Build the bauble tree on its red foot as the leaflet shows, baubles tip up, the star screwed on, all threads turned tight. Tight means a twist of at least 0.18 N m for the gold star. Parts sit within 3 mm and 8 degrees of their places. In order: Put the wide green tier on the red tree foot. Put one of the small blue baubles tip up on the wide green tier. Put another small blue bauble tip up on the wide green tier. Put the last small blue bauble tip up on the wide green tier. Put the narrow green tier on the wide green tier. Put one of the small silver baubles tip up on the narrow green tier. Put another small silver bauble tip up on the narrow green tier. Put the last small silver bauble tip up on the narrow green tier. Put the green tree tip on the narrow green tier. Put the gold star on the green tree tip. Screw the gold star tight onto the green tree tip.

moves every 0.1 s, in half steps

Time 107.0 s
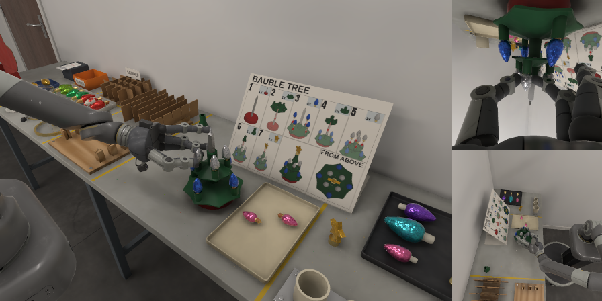C534 R480609404595523478523501597020t500477676i530600674m500521678r470600674e345532384

hold
Rt500504499m500495499
Rt500501500m500498500
Rt500499500m500501500
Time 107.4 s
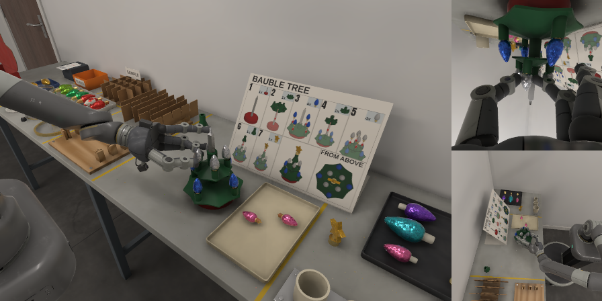C534 R480609404595523478523501597021t500477676i530600674m500521678r470600674e345532384

Rt500498500m500502500
Rt500496500m500503500
Rt500495500m500504500
Rt500493500i500512493m500507500r500512493
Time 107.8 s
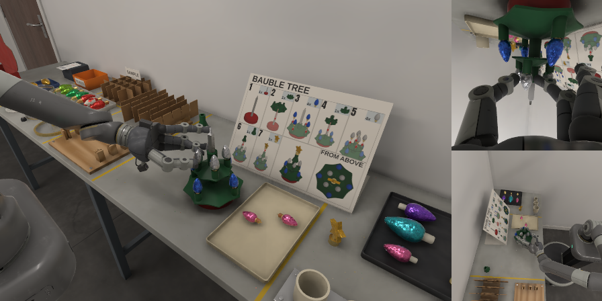C534 R480609404595523478523501597029t500473676i530601674m500525678r470600674e345532384

Ri500516490r500516490
Ri500518487r500516489
Ri500512491r500513490
Ri500509493r500510492
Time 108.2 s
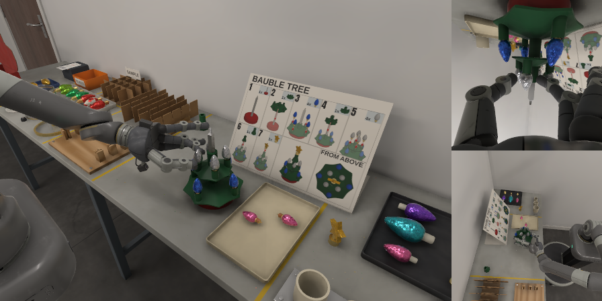C534 R480609404595523478523501597038t500468676i530621660m500530678r470620661e345532384

Ri500505496
R498496501i500502498
R486482502
R473466509504500503500i500501499r500501499
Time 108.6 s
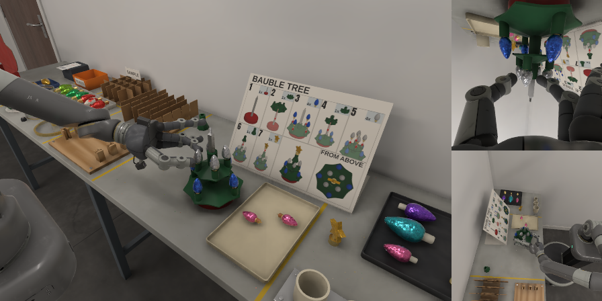C534 R477607404595523478523500597039t500468676i530622659m500530678r470624658e345531382

R469458524528506507500i500503497
R474460537554514511500
R484470550567520514500
R493478554570524517500
